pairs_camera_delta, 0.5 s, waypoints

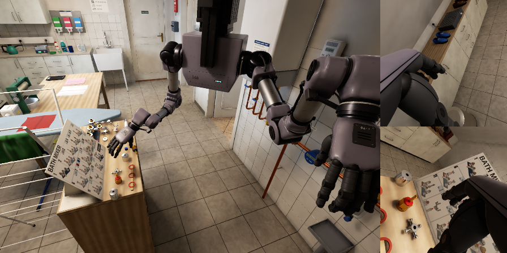R -374 134 999, -35 79 50, -50 30 -81, 96, tips 15 -12 123, 26 105 124, 5 106 125, -16 106 122, -40 102 103. L 280 115 379, -3 82 56, 39 -51 77, 96, tips 15 12 123, 26 -105 124, 5 -106 125, -16 -106 122, -40 -102 103. Base. Camera 831, 3 -82 -57

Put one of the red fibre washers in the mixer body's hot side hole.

R: position x=+51 y=+10 z=+30 rotation rx=-1.4 ry=+25.7 rz=-5.3 thumb thumb_x=+0 thumb_y=+0 thumb_z=+0 index index_x=+0 index_y=+0 index_z=+0 ring ring_x=+0 ring_y=+0 ring_z=+0 little little_x=+0 little_y=+0 little_z=+0 | L: position x=+0 y=+0 z=+0 | base forward=+0 left=+0 turn_left=+0.0
